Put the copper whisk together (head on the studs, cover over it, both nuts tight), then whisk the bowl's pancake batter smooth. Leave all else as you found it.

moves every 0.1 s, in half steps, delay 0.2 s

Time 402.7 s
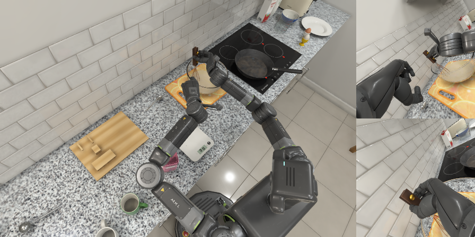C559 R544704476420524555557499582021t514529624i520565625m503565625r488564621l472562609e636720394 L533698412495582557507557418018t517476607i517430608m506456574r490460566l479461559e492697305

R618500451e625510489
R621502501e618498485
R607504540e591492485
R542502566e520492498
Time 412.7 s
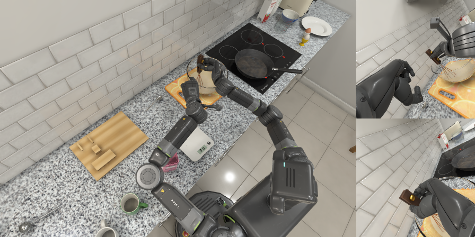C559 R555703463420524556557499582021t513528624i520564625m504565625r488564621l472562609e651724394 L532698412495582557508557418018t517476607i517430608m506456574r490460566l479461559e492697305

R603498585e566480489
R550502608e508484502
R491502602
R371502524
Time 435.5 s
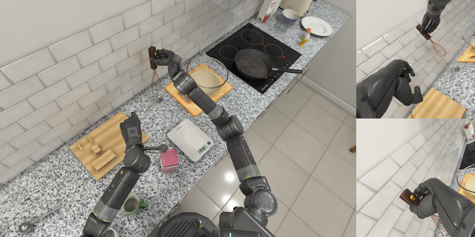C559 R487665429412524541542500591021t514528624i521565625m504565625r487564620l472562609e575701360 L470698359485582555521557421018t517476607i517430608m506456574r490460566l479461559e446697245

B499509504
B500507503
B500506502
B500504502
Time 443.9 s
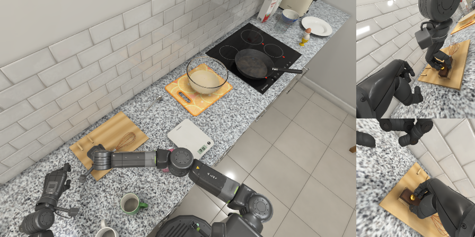C559 R428750337513599506423507564021t514528624i520565625m504565625r488564621l472562609e521703321 L404732314500586550501550414018t517476607i517430608m506456574r490460566l479461559e432717199

Rt500502500i500499500m500499500r500499500
Rt500499500i500501500m500501500r500501500l500501500
Rt500499500i500501500m500502500r500502500l500502500
Rt500499500i500502500m500502500r500503500l500503500
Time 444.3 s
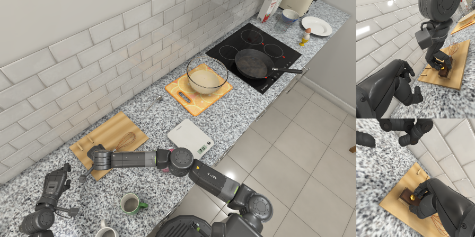C559 R428750337513599506423507564024t515526624i521566625m504565625r488564621l472562609e521703321 L404732314500586550501550414018t517476607i517430608m506456574r490460566l479461559e432717199

Rt500498500i500502500m500503500r500503500l500503500
Rt500492500i500508500m500507500r500508500l500510500
Rt500491500i500509500m500508500r500509500l500512500
Rt500494500i500506500m500506500l500511500
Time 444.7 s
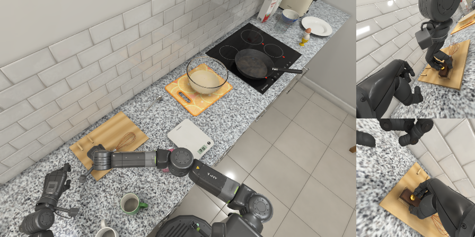C559 R428751337513599506423507564029t514524624i521568625m504569625r488568621l472566609e521703321 L404732314500586550501550414018t517476607i517430608m506456574r490460566l479461559e432717199

hold
Rr500502501
Rt501500500
R503482499
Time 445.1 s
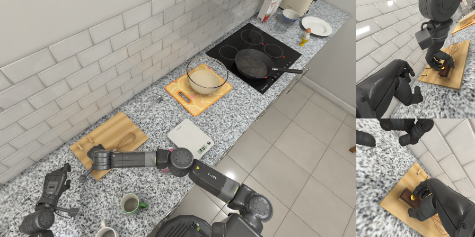C559 R428751337513599506423507564044t514517624i521576625m504576625r488576621l472578609e521703321 L404732314500586550501550414018t517476607i517430608m506456574r490460566l479461559e432717199

R503448499
R509418499503500505500
R521408494507498513500e530456539
R534418492510496520500e553462565
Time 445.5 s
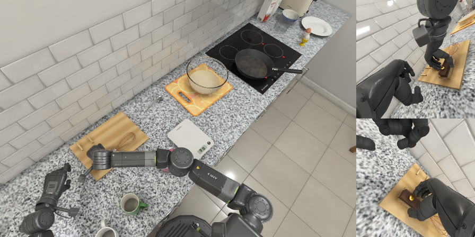C559 R428745337513599506423507564044t515517624i521576625m504576625r488577622l472579609e521699322 L404732314500586550501550414018t517476607i517430608m506456574r490460566l479461559e432717199

R545436491512494527500
R552450489513492531500
R553458485513492533500
R552458483513492533500
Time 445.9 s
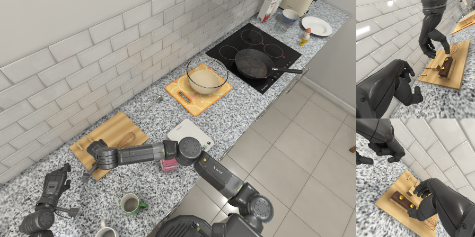C559 R434731336499599513422491562044t515517624i521576625m504576625r488577622l472579609e533694336 L404732314500586550501550414018t517476607i517430608m506456574r490460566l479461559e432717199

R552462483515492532500
R551462485515492532500
R551462485515492532500e559502538
R542468488511494526500e546500527
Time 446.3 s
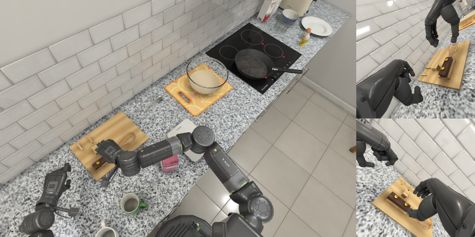C559 R442723333476594522423467555044t515517624i521576625m504576625r488577622l472579609e546695346 L404732314500586550501550414018t517476607i517430608m506456574r490460566l479461559e432717199

R525482493506496514500
hold
hold
R502498501500500500500
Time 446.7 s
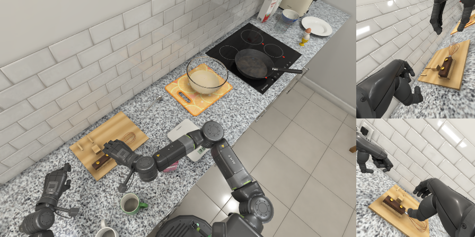C559 R448718332461588527428453550044t515517624i521576625m504576625r488577622l472579609e552695350 L404732314500586550501550414018t517476607i517430608m506456574r490460566l479461559e432717199

hold
hold
hold
hold
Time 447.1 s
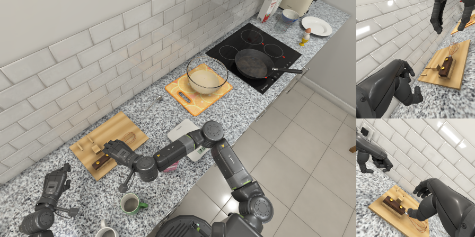C559 R448718332461588527427453550044t515517624i521576625m504576625r488577622l472579609e552695350 L404732314500586550501550414018t517476607i517430608m506456574r490460566l479461559e432717199

R503498499
hold
hold
hold
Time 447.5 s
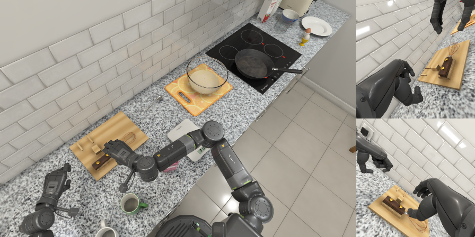C559 R448718332461588527427453550044t515517624i521576625m504576625r488577622l472579609e552695350 L404732314500586550501550414018t517476607i517430608m506456574r490460566l479461559e432717199

hold
hold
hold
hold
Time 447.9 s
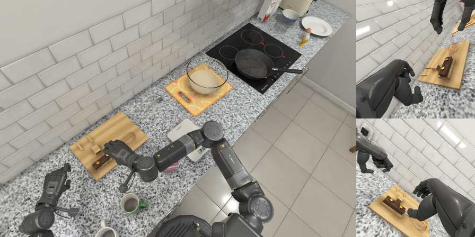C559 R448718332461588527427453550044t515517624i521576625m504576625r488577622l472579609e552695350 L404732314500586550501550414018t517476607i517430608m506456574r490460566l479461559e432717199

hold
hold
hold
hold
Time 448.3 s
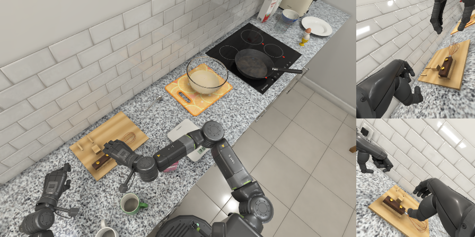C559 R448718332461588527427453550044t515517624i521576625m504576625r488577622l472579609e552695350 L404732314500586550501550414018t517476607i517430608m506456574r490460566l479461559e432717199

done
